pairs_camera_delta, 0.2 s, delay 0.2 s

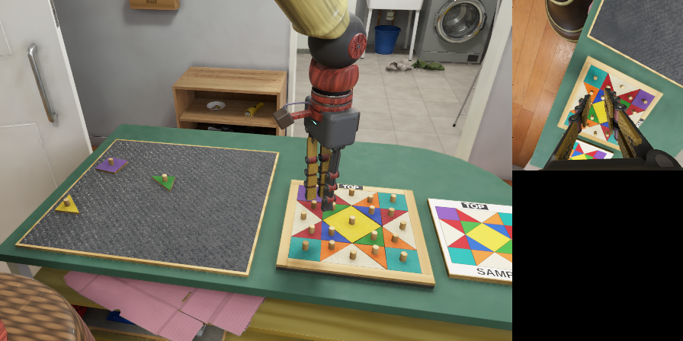R 120 43 739, 1 83 55, -32 -52 79, 28. Camera 1430, -1 -84 -55

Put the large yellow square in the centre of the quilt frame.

position x=-32 y=-21 z=-43 rotation rx=-0.4 ry=-0.2 rz=+0.4
